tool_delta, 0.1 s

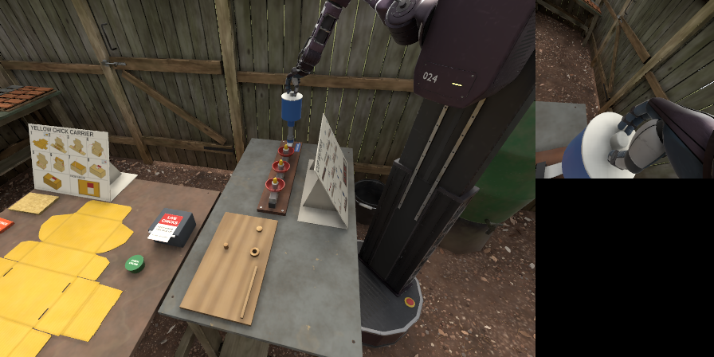R 102 435 1120, -1 100 1, -52 -1 85, 31, tips 13 17 104, 20 60 105, 5 60 105, -9 35 48, -18 34 43. Base. Camera 758, -2 65 76, 100 3 0

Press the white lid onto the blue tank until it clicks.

R500501500500500500506t499498500i500503500m500503500r500499505l501499504 B500500500
